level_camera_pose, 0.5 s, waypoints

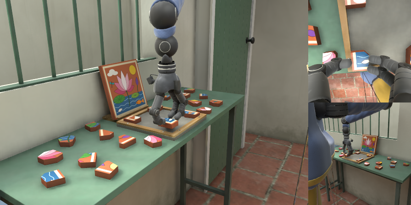R 43 340 913, 2 100 0, 67 -1 74, 40, tips 0 -31 159, 15 32 160, -15 31 160. Base. Camera 1189, -1 28 96, 100 2 0
R511585478502600500567499574040t500500500i500500500m500500500 B500500500

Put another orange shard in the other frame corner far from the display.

R511588478502600500567499574025t500509496i500493498m500494498
